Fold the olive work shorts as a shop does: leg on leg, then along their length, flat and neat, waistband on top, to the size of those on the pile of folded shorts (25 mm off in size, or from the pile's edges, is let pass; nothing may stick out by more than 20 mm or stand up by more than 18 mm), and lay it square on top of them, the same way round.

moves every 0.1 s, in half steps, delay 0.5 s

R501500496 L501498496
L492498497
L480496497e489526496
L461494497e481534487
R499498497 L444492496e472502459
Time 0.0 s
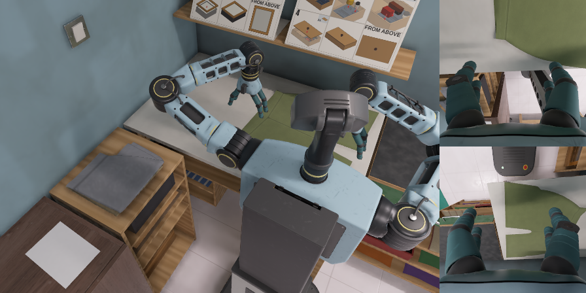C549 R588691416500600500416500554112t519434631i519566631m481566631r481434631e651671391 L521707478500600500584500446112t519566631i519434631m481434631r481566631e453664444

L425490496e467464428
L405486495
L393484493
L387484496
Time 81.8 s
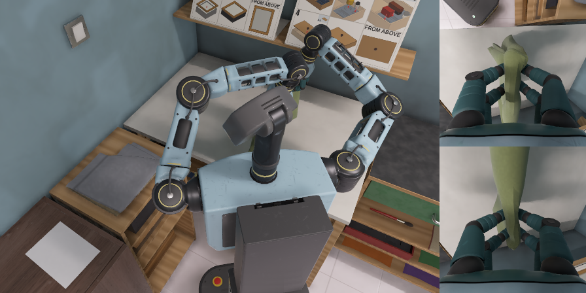C549 R561695492478597514418474551003t519489628i519509629m481511630r481492629e622677437 L537695454478597513418474551005t518513629i519492628m481492628r481513630e476648422

hold
hold
hold
hold
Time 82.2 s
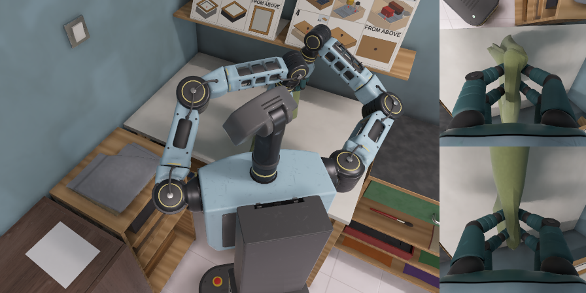C549 R561695492478597514418474551003t519489628i519509629m481511630r481492629e622677437 L537695454478597513418474551005t518513629i519492628m481492628r481513630e476648422

B500500502
B502501508
B505501517
B508502528
B511503538
B513504547
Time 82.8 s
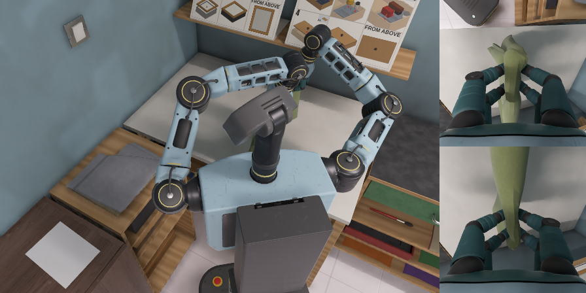C549 R561695492478597514418474551003t519489628i519509629m481511630r481492629e621677437 L537695454478597513418474551005t518513629i519492628m481492628r481513630e476648422

B515505555
B517506562
Rt500517492 B519506567
B521506572
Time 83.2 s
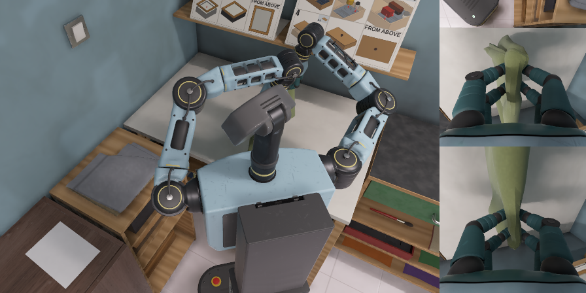C549 R549695497477597512414474544003t519489628i519509629m481511630r481492629e613677448 L528695458477597511414474544005t518513629i519492628m481492628r481513630e470648421

B521507576
B521507578
Rm500472483 B522507579
B522507578
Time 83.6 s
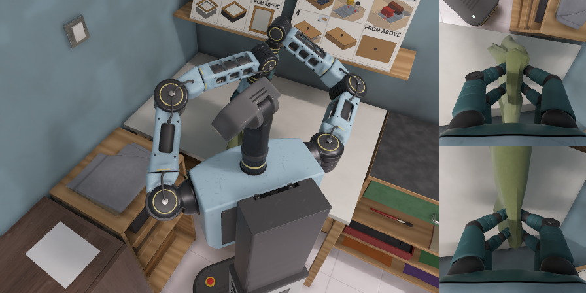C549 R523695505475597508408474530003t519489628i519509629m481511630r481492629e591677470 L508695463476597508408474530005t518513629i519492628m481492628r481513630e455648417

B521507575
B520507572
B519506567
B517506560
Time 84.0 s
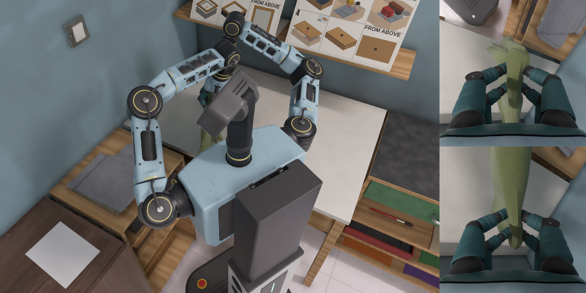C549 R483695510474597502404474508003t519490629i519509629m481511630r481492629e557677491 L479695465475597502404474508005t518513629i519492628m481492628r481513630e438648407

R503496497499498502500 B514505553
B512504545
B510503536
R503498497500500500500 B507502526
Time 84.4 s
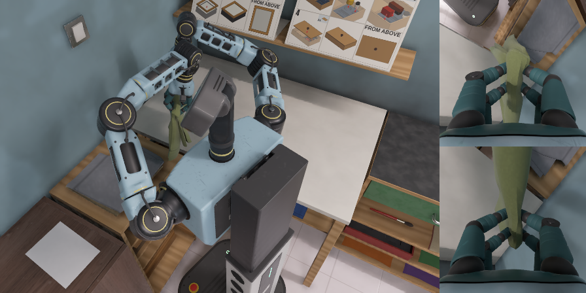C549 R445695505474597496404474486003t519490629i519509629m481510630r481492629e522677503 L451695461475597496404474486005t518513629i519492628m481492628r481513630e424648395

B504501516
hold
hold
hold
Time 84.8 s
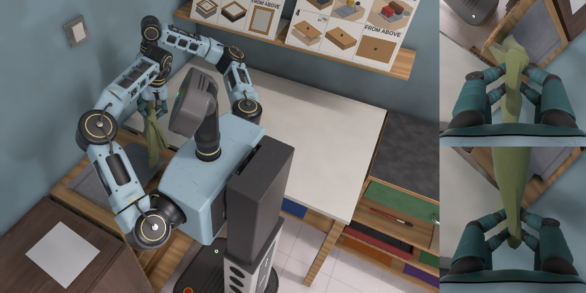C549 R420695496475596492408473471003t519490629i519509629m481510630r481492629e499677507 L433695453476597492408475471005t518513629i519492628m481492628r481513630e417648386

hold
hold
hold
hold
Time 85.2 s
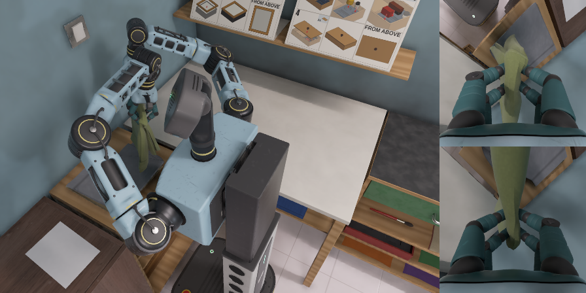C549 R414695494475596491409474467003t519490629i519509629m481510630r481492629e495677507 L428695451476597491409474468005t518513629i519492628m481492628r481513630e416648384

hold
hold
hold
hold
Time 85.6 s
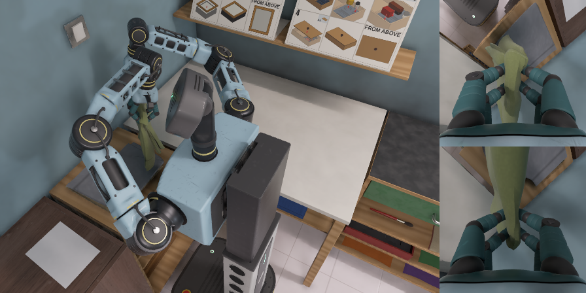C549 R414695494475596491409474467003t519490629i519509629m481510630r481492629e494677507 L428695451476597491409474468005t518513629i519492628m481492628r481513630e416648384

hold
hold
R501498496
hold
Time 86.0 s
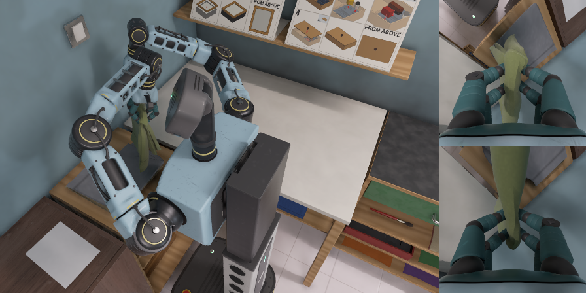C549 R414695494475596491409473467003t519490629i519509629m481510630r481492629e494677507 L428695451476597491409474468005t518513629i519492628m481492628r481513630e416648384

hold
hold
hold
hold
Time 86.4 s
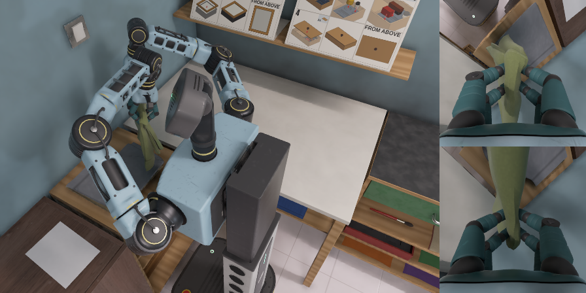C549 R414695494475596491409474467003t519490629i519509629m481510630r481492629e494677507 L428695451476597491409474468005t518513629i519492628m481492628r481513630e416648384

hold
hold
hold
hold
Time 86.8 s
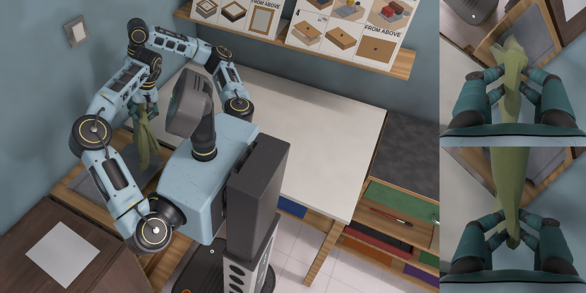C549 R414695494475596491409474467003t519490629i519509629m481510630r481492629e494677507 L428695451476597491409474468005t518513629i519492628m481492628r481513630e416648384

hold
hold
hold
hold
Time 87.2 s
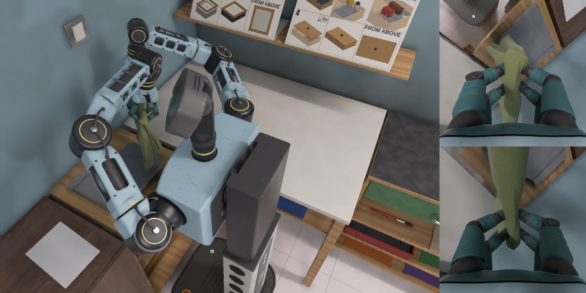C549 R414695494475596491409474467003t519490629i519509629m481510630r481492629e494677507 L428695451476597491409474468005t518513629i519492628m481492628r481513630e416648384

hold
hold
hold
hold
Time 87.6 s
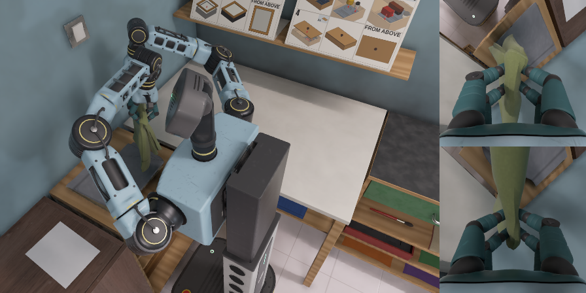C549 R414695494475596491409474467003t519490629i519509629m481510630r481492629e494677507 L428695451476597491409474468005t518513629i519492628m481492628r481513630e416648384

hold
hold
hold
hold
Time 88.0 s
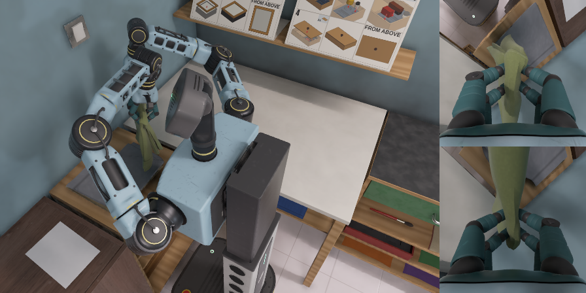C549 R414695494475596491409474467003t519490629i519509629m481510630r481492629e494677507 L428695451476597491409474468005t518513629i519492628m481492628r481513630e416648384

hold
hold
hold
hold
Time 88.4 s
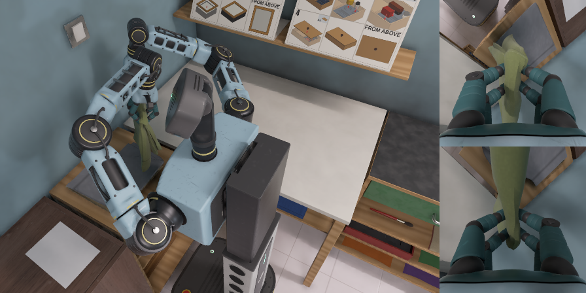C549 R414695494475596491409474467003t519490629i519509629m481510630r481492629e494677507 L428695451476597491409474468005t518513629i519492628m481492628r481513630e416648384

hold
hold
R497498497500504500500 L494498494499502502500
R493498496500506500500 L487498494501506503500
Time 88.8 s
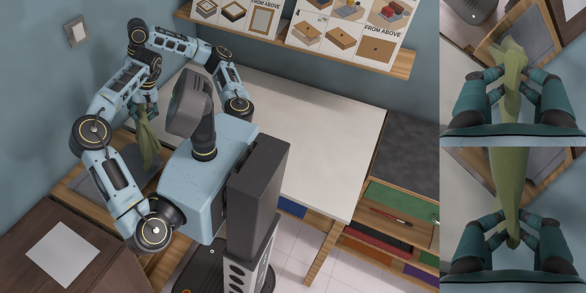C549 R414695494475596491409474467003t519490629i519509629m481510630r481492629e494677507 L428695451476597491409474468005t518513629i519492628m481492628r481513630e416648384

R489498494499510502500 L478498490501510504500
R485498493501512504500 L470500488498512506500
R482498492500514506500 L460500487498514506500
R477498492499516508500 L453500484498516506500
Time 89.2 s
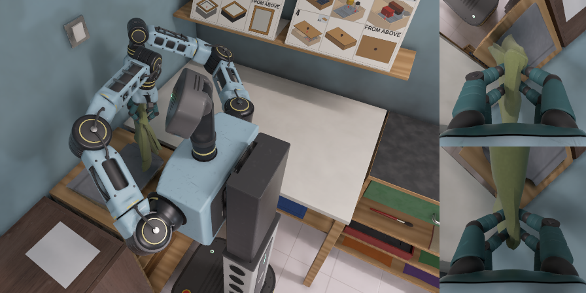C549 R414695494475596491409474469003t519490629i519509629m481510630r481492629e494677507 L428695451475597491409474469005t518513629i519492628m481492628r481513630e416648384

R472498490497518508500 L444500483499518508500
R470500490499520508500 L439498481499520510500
R468500487499522510500 L434498482499520510500
R468498487499522510500 L434498482499520510500
